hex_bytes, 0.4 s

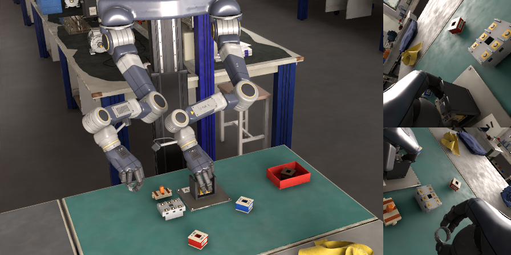R -220 874 1376, 0 100 0, 79 0 -61, 23, tips 16 28 124, 24 66 125, 6 65 124, -10 43 56, -22 41 51. L 5 935 1456, 24 97 8, -40 2 92, 36, tips 12 -20 124, 23 -71 125, 5 -71 125, -10 -43 56, -22 -42 51. Base. Camera 975, -2 44 90, 100 3 0

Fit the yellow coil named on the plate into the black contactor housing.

7F880B809800800800ECA8008008008008008008008008008008008008008008007E67E8783800800800C82800800800800800800800800800800800800800800800800800800
